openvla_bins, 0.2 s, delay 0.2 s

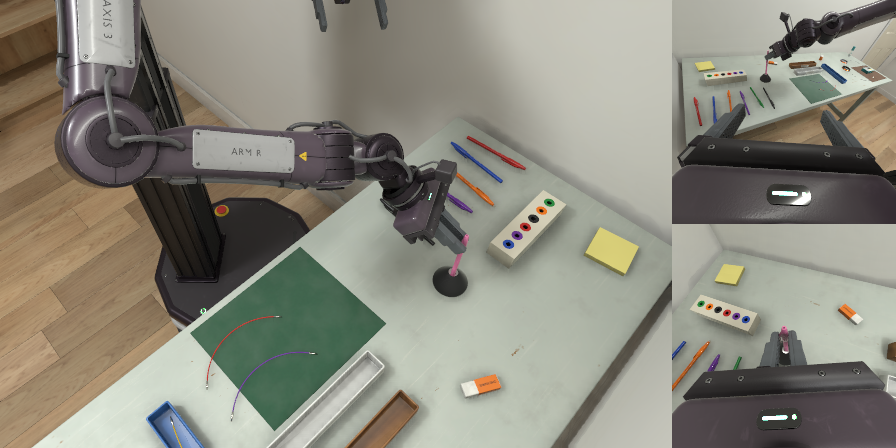R 200 29 818, 69 60 40, -35 76 -55, 12. L 34 -388 967, 17 95 -24, -97 12 -22, 110. Camera 1610, 0 -59 -81

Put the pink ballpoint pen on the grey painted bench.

127 115 110 129 128 129 22 128 128 128 128 128 128 255
